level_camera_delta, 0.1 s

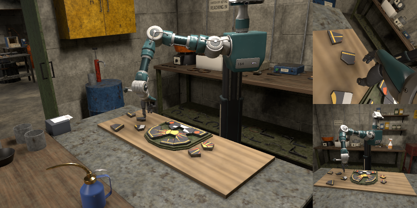R -87 552 1465, 1 100 0, 38 0 93, 60, tips 15 9 125, 24 84 126, 7 85 126, -10 40 66, -21 39 60. Base. Camera 636, -2 32 95, 100 6 0

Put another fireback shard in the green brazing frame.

R468507542501497501499t500500500i500500500m500500500r500500500l500500500 B500500500
